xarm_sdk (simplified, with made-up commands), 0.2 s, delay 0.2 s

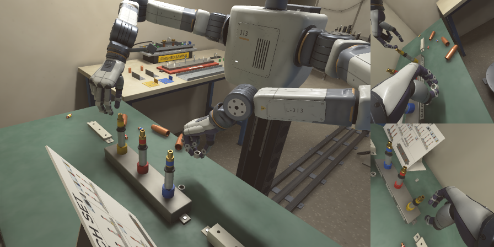R 580 -149 172, 0 0 -100, 87 50 0, 30, tips 15 24 124, 24 69 125, 6 69 125, -10 40 66, -21 39 59. L 438 83 86, 1 0 -100, -28 96 0, 12, tips 15 -32 124, 24 -58 126, 6 -60 125, -10 -42 56, -22 -42 51. Base. Camera 879 488 502, -60 -64 -48, -75 66 7
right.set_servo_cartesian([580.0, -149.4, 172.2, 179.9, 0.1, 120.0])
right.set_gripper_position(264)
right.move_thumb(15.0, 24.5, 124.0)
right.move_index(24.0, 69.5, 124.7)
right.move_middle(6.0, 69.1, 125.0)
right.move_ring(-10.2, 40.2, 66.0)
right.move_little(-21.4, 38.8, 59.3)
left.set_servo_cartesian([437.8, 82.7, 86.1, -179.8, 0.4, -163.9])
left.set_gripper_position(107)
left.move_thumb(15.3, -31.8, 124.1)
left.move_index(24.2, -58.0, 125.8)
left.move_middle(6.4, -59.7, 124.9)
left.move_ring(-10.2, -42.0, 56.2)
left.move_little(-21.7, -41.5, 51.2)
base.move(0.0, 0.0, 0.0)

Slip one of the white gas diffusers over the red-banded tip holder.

right.set_servo_cartesian([580.4, -150.0, 172.4, 179.9, 0.1, 120.0])
right.set_gripper_position(266)
right.move_thumb(14.4, 24.6, 124.0)
right.move_index(24.0, 69.3, 124.7)
right.move_middle(6.4, 69.0, 124.7)
right.move_ring(-10.2, 40.2, 66.2)
right.move_little(-20.6, 39.0, 58.6)
left.set_servo_cartesian([491.8, 54.5, 164.4, -179.7, -0.1, -162.2])
left.set_gripper_position(0)
left.move_thumb(16.3, -42.7, 121.2)
left.move_index(22.9, -52.1, 123.9)
left.move_middle(5.6, -54.7, 122.9)
left.move_ring(-10.4, -42.1, 56.1)
left.move_little(-21.0, -40.7, 51.9)
base.move(-0.1, 0.0, 0.0)
